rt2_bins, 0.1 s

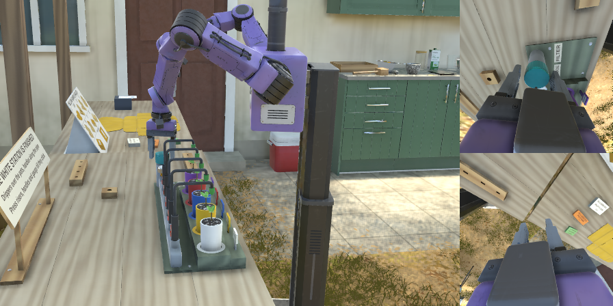R 472 -384 257, 0 0 -100, 84 -54 0, 38. L 430 71 120, 0 0 -100, -100 9 0, 62. Base. Camera 164 1751 626, 2 -96 -28, -100 -3 2

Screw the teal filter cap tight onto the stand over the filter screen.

0 128 128 128 128 128 128 152 128 128 128 128 128 174 87 128 128 128
